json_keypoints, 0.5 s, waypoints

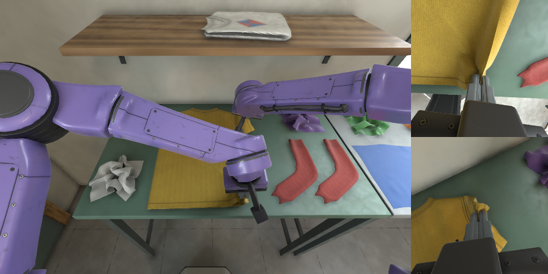R 638 -152 76, 62 -17 -77, -28 -96 -1, 3. L 348 -107 42, 11 -16 -98, -1 -99 16, 4. Base. Head 0 48. Camera 129 0 513, 67 0 -74, 0 -100 0
{"right": {"points": [563.9, -131.7, 168.1, 641.1, -141.0, 75.9, 634.7, -163.1, 75.7]}, "left": {"points": [334.5, -87.8, 159.4, 347.8, -118.4, 43.5, 348.0, -94.8, 39.8]}, "base": [0.0, 0.0, 0.000], "head": [0.000, 0.837]}

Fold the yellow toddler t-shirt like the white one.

{"right": {"points": [548.1, -96.2, 181.3, 635.6, -90.3, 98.8, 634.5, -110.4, 98.7]}, "left": {"points": [328.4, -51.6, 163.6, 347.3, -95.3, 53.0, 347.5, -76.1, 47.3]}, "base": [0.0, 0.0, -0.001]}
